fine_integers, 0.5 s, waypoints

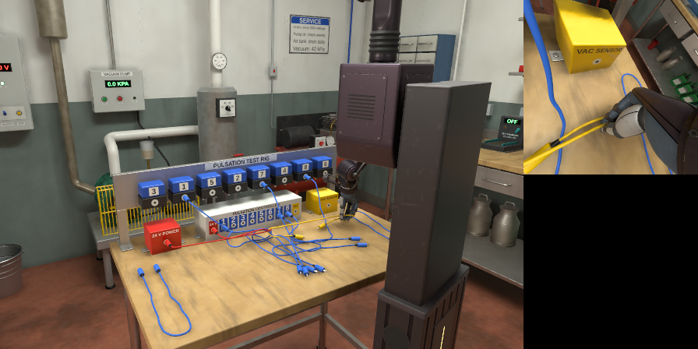R 336 -333 852, -3 32 -95, 25 -92 -31, 0, tips 13 33 105, 18 40 105, 4 37 105, -11 39 102, -19 40 91. Base. Camera -391 826 1414, 68 -68 -28, -71 -71 0
33635,-33261,85216,-27966,-3589,-141,0,1262,3286,10533,1803,4015,10486,362,3697,10515,-1071,3853,10222,-1911,3992,9125,0,0,0

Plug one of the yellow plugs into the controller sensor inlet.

33753,-33835,85139,-28007,-3593,-156,0,1363,4468,10153,1741,3603,10350,381,3534,10420,-1054,3793,10175,-2310,4083,9191,0,-2,-2
